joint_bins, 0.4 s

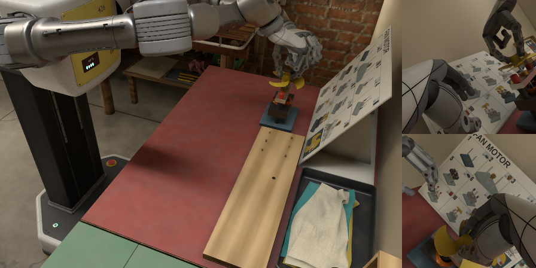R joints 104 23 -89 93 66 -67 85, 661 167 163, 1 0 -100, 96 28 1, 16, tips 16 33 134, 26 65 135, 8 66 136, -11 46 60. L joints 26 68 -18 102 124 -27 -43, 690 326 119, 45 -58 -69, -54 43 -72, 39, tips 14 -23 134, 25 -79 136, 7 -79 135, -11 -80 132. Torso joints 563. Base. Camera 785 -778 677, -30 72 -63, 92 39 1

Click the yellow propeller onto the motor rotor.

126 127 127 127 127 129 128 2 129 129 127 128 128 128 128 127 127 128 128 128 128 128 128 128 128 128 128 97 128 128 128 128 128 128 128 128 128 128 128 128 128 128 128 128
